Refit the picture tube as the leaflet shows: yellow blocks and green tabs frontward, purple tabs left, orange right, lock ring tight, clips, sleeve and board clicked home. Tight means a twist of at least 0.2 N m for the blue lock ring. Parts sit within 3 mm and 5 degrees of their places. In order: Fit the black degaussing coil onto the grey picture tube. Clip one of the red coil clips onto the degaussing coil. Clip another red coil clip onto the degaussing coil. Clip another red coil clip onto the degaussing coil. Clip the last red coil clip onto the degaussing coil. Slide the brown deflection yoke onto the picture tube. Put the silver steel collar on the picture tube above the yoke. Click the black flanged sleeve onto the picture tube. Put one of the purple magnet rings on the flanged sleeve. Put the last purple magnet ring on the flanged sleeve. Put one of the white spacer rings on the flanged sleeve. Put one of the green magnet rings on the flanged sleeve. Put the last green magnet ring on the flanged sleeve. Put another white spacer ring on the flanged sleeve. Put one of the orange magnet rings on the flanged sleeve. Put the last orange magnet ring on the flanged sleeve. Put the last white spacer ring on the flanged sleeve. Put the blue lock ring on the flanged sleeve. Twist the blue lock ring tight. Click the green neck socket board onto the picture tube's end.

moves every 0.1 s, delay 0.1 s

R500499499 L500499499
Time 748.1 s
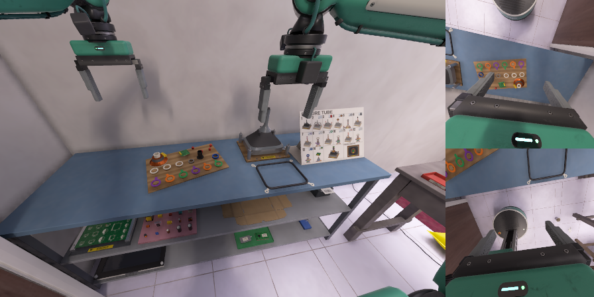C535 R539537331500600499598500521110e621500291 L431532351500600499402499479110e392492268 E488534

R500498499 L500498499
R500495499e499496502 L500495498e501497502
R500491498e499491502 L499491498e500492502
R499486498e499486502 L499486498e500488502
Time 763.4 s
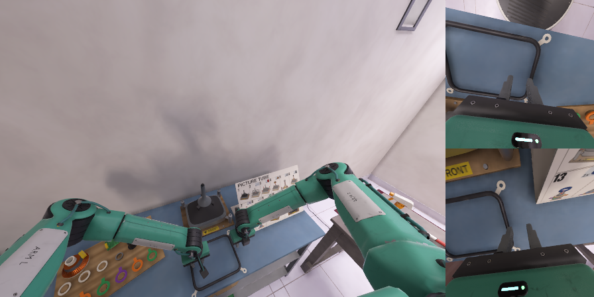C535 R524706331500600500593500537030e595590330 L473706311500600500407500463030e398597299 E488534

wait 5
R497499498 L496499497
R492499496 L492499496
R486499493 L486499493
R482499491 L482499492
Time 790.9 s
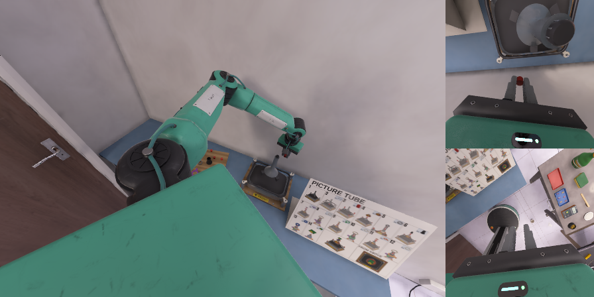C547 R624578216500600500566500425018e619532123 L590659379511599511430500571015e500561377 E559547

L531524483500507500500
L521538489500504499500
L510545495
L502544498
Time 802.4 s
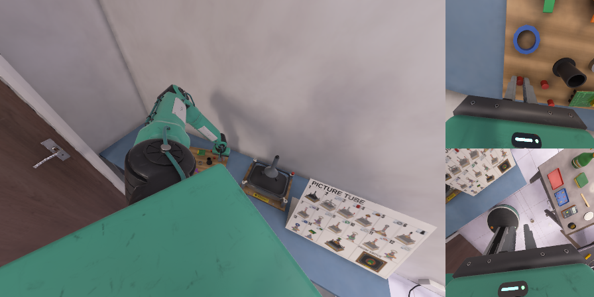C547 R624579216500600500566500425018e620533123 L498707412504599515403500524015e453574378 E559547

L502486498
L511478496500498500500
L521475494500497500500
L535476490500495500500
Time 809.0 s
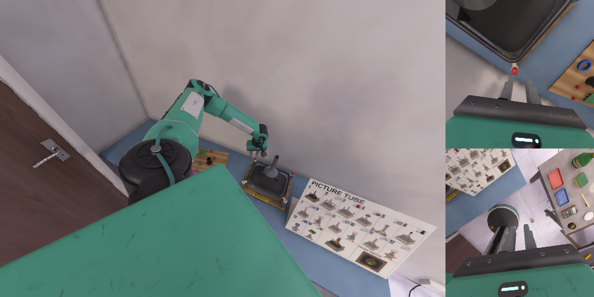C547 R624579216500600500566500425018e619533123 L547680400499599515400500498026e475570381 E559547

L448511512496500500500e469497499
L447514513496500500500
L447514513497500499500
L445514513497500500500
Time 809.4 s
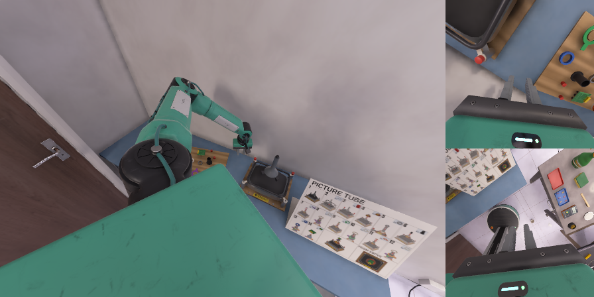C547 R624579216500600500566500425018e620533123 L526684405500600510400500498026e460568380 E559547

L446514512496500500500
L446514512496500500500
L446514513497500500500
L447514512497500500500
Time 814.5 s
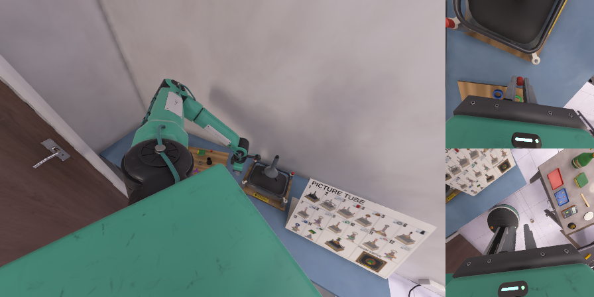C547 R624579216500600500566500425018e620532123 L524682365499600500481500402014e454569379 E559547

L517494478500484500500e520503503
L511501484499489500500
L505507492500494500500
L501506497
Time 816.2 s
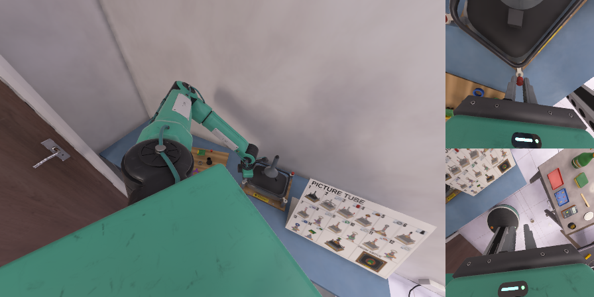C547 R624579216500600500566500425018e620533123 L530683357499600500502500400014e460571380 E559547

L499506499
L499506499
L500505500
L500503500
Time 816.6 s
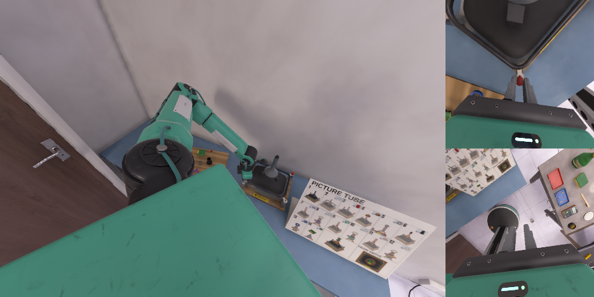C547 R624579216500600500566500425018e620533123 L530686357500600500502500400014e461573380 E559547

hold
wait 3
L499499499
L498499499
hold
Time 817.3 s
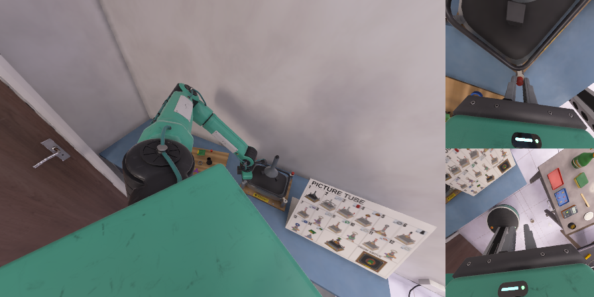C547 R624579216500600500566500425018e620533123 L530687357500600500502500400014e461573380 E559547

hold
L499502500
L499505500
L499508500
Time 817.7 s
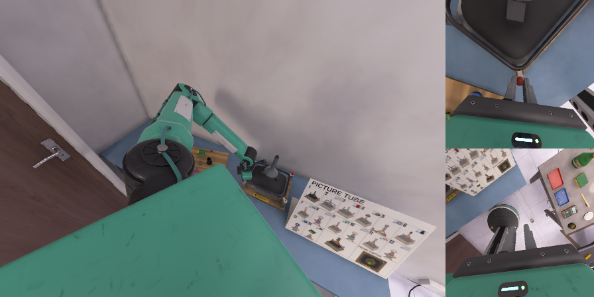C547 R624579216500600500566500425018e620533123 L530688357500600500502500400014e461573380 E559547

L499509499
L499509500
L499511500
L498511500500500500500
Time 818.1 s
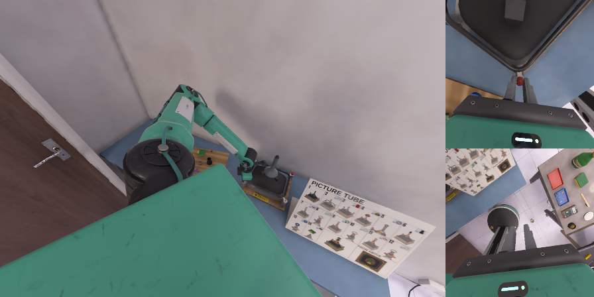C547 R625579216500600500566500425018e620533124 L531689358500600501502501400014e463575380 E559547

L498511500
hold
hold
L498506500
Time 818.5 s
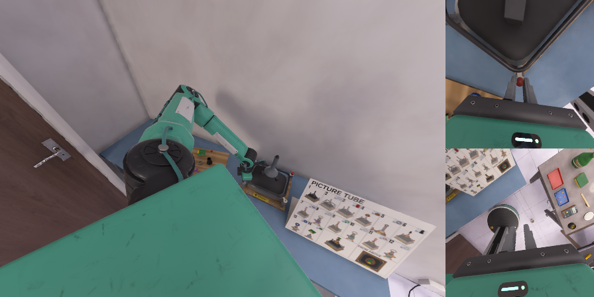C547 R625579216500600500566500425018e620533124 L531690358500600501502501400014e463575380 E559547

L498503500
L498499500
L498496500
hold
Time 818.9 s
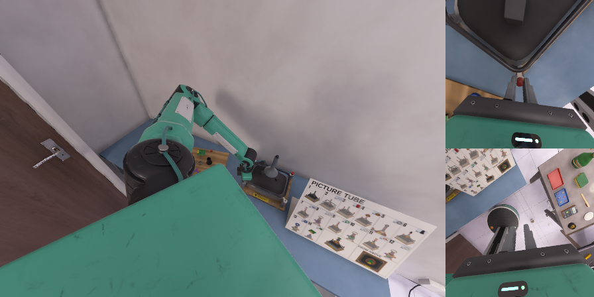C547 R625579216500600500566500425018e619533123 L530689357500600500502500400014e462575379 E559547

hold
hold
hold
hold
L498496500500500500511
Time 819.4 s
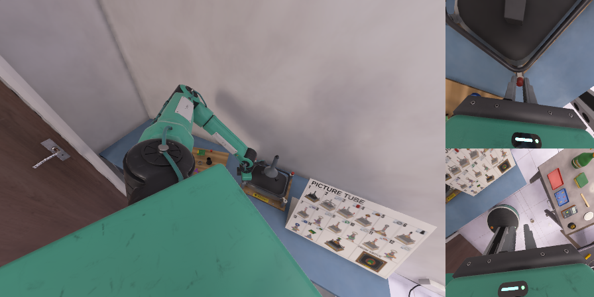C547 R624579216500600500566500425018e619532123 L530690357500600501502501400014e462575379 E559547

hold
hold
L500499499
L501496499
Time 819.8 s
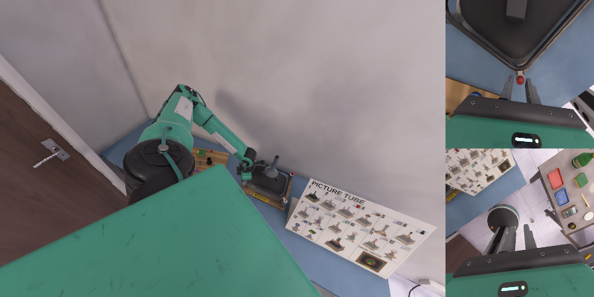C547 R624579216500600500566500425018e620533123 L530689357500600500502500400025e462574380 E559547

L500490500
L496482503
L492476509500501499500
L486479519500502499500
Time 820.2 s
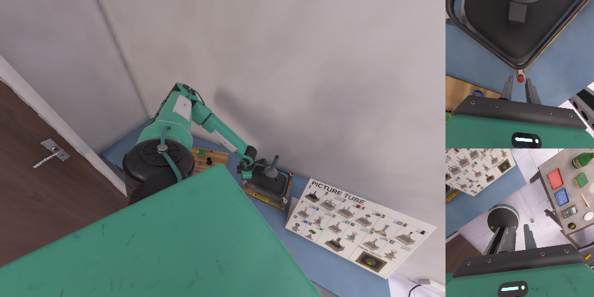C547 R624579216500600500566500425018e619533123 L529685358500600500502500400025e459572379 E559547

L477491531500503498500e474488496
L472502539500504498500e473491495
L469508544500505497500e476491495
L469510544500505497500e477495494
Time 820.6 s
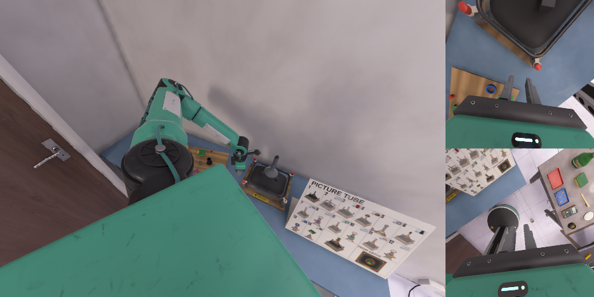C547 R624579216500600500566500425018e620533123 L520681372503600500497500400025e445567377 E559547

L469509544500504497500e480497494
L468510544500504498500e485499495
L469510545500504497500e491500497
L469510544500505497500e494499498
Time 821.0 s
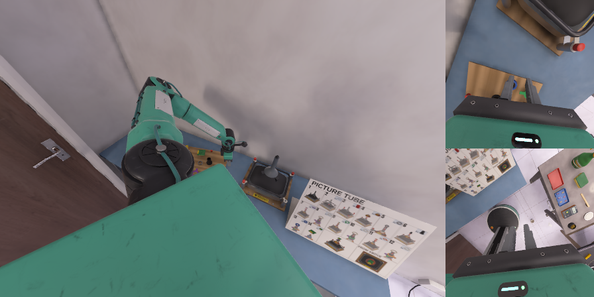C547 R625579216500600500566500425018e620533123 L508685389507600499491500400025e439566375 E559547

L468510545501505497500
L469509544500505498500
L469509544500504498500
L470509544500504497500
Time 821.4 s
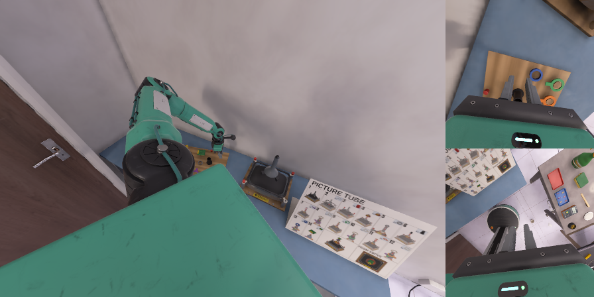C547 R625579216500600500566500425018e620533123 L494690410510599498484499401025e437566375 E559547

L469510544500505497500
L472511540500505497500
L476512533500504498500
L484513521
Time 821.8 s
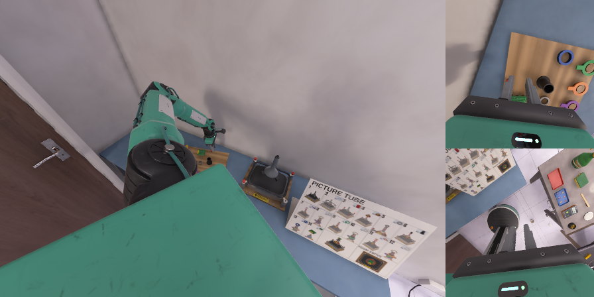C547 R625579216500600500566500425018e620533123 L481695428514599496478499403025e442573375 E559547

L492514510501501500500
L498511502
hold
hold
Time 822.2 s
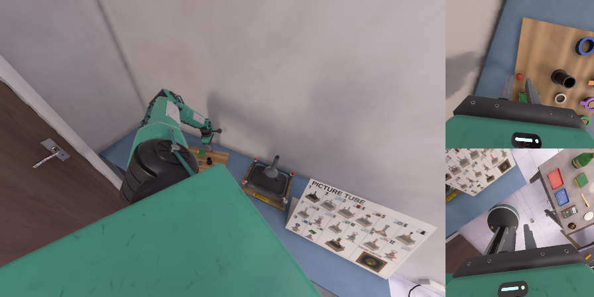C547 R625579216500600500566500425018e620533123 L478700432515599496476500403025e445577375 E559547

hold
hold
hold
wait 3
L501503499
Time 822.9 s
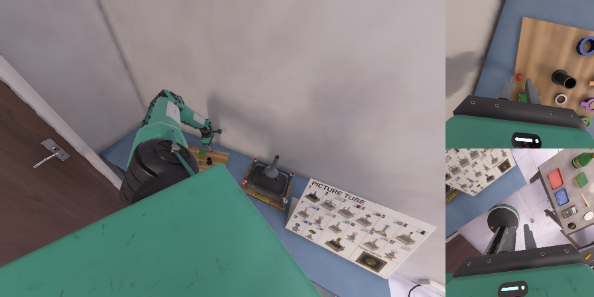C547 R625579216500600500566500425018e620533123 L478700432515599496476500403025e445578375 E559547

L501507499
L501511499
L500513499
L501510499
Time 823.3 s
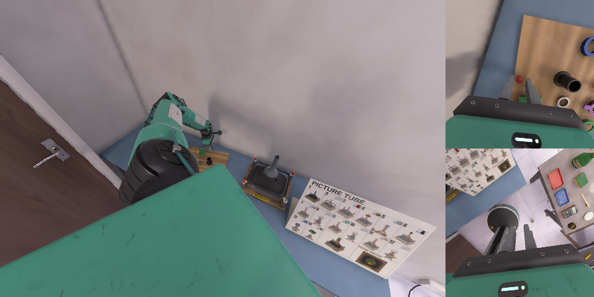C547 R625579216500600500566500425018e620533123 L479705432515599496476500403025e448582375 E559547

L500505499
L500501499
hold
hold
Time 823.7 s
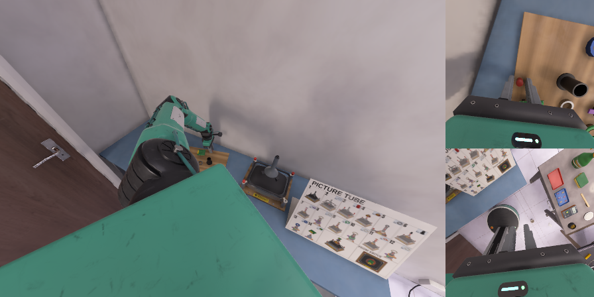C547 R624579216500600500566500425018e620533123 L479707432515599496476500403025e449583375 E559547

L499498499500500500474
hold
hold
hold
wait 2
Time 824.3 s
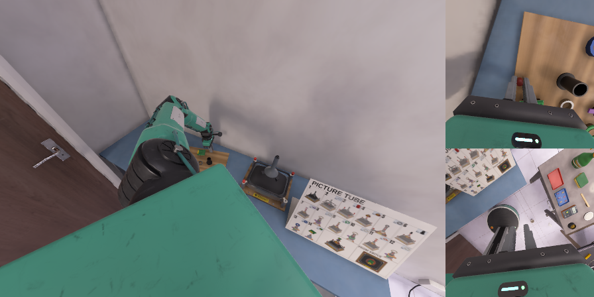C547 R625579216500600500566500425018e620533123 L479707432515599496476500403014e449583375 E559547

L500493499
L502486497
L508478490500502499500
L516474481500504499500e489473503
L526473472500505500500e489473502
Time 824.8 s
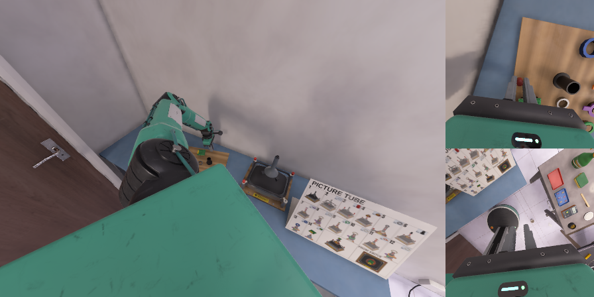C547 R625579216500600500566500425018e620532123 L480702431515599496475500403014e446579375 E559547

L533475466500506500500
L535477463500506500500
L536477462500506500500
L536477462499507500500
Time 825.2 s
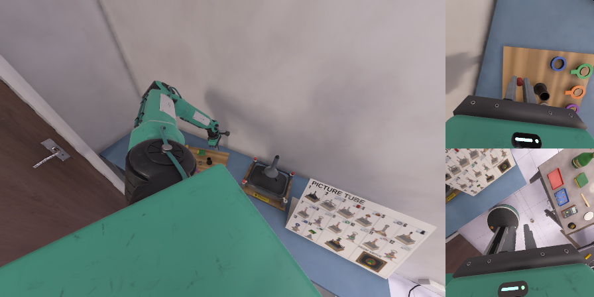C547 R625579216500600500566500425018e620533123 L493692418515599496468501405014e441569376 E559547

L537476462499507500500
L537477462500507500500
L536477462500507500500
L535477462499507500500
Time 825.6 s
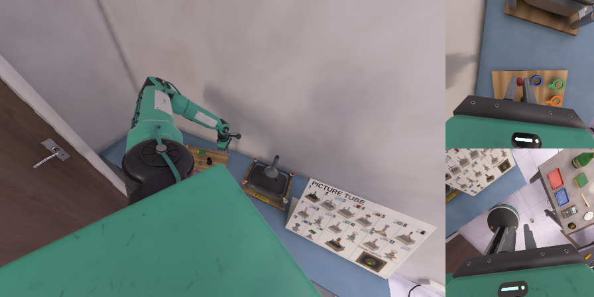C547 R625579216500600500566500425018e620533123 L508683403514599494459501409014e439565375 E559547

L536477462499506500500e511496504
L537477462500506500500e515497505
L536477462500507500500e519497506
L535478462500507500500e521498506
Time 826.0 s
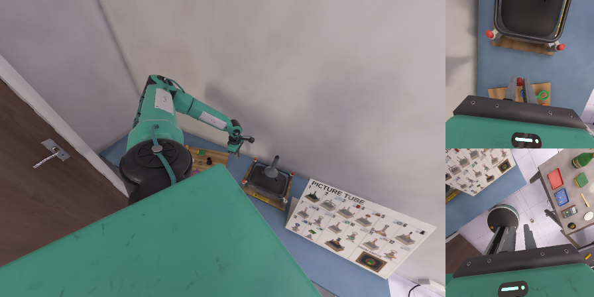C547 R625579216500600500566500425018e620533123 L524674388514599493450501413014e443564377 E559547

L536477462500507500500e523499506
L536477462500507500500e525499506
L536477462500507500500e529499506
L535478462500506500500e533496506
